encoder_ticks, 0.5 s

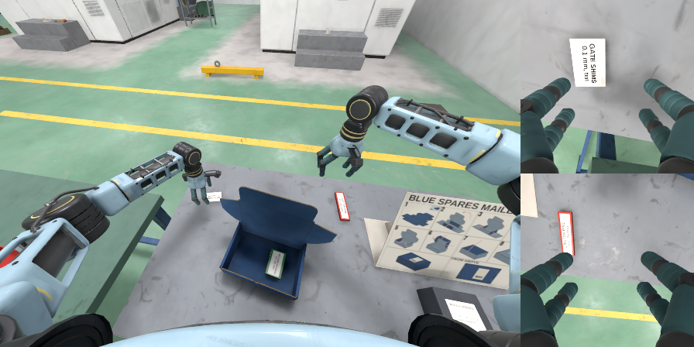R joints 91 51 -90 96 91 -90 -44, 506 -240 280, 0 0 -100, 3 100 0, 67, tips 19 -42 131, 19 42 131, -19 41 131, -19 -41 131. L joints 57 36 -71 71 66 -81 38, 539 238 88, -2 0 -100, -100 -9 2, 73, tips 19 44 131, 19 -45 131, -19 -45 131, -19 44 131. Torso joints 808. Base. Head 0 50. Camera 134 0 703, 64 0 -77, 0 -100 0
3085,2633,1020,3137,3082,1021,1545,67,19,-42,131,19,42,131,-19,41,131,-19,-41,131,2698,2462,1237,2859,2803,1131,2476,73,19,44,131,19,-45,131,-19,-45,131,-19,44,131,808,0,0,2048,2049,2617

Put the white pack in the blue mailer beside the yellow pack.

3086,2635,1020,3140,3082,1021,1546,68,19,-42,131,19,43,131,-19,43,131,-19,-42,131,2711,2329,1228,2689,2777,1172,2447,74,19,45,131,19,-46,131,-19,-45,131,-19,45,131,808,0,0,2048,2049,2617
